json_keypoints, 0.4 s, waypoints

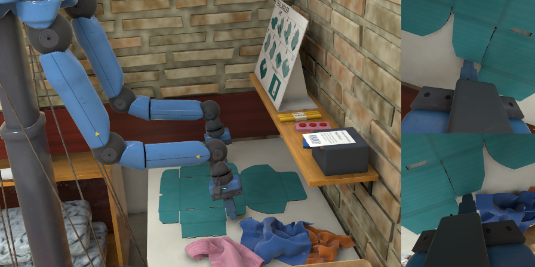R 538 -172 24, 20 -10 -97, 98 -4 21, 0. L 538 216 24, 21 11 -97, -98 -5 -21, 0. Base. Camera 445 -1567 946, 0 91 -41, 100 -3 -6
{"right": {"points": [513.7, -159.8, 141.3, 528.5, -171.9, 22.4, 548.0, -172.8, 26.6]}, "left": {"points": [513.0, 202.0, 140.5, 528.0, 215.2, 21.8, 547.5, 216.1, 26.0]}, "base": [0.0, 0.0, 0.000]}

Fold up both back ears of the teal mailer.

{"right": {"points": [515.1, -149.8, 165.1, 529.6, -159.9, 46.0, 549.2, -160.9, 50.1]}, "left": {"points": [515.8, 191.4, 165.1, 530.5, 203.0, 46.2, 550.1, 204.0, 50.4]}, "base": [0.1, 0.1, 0.001]}
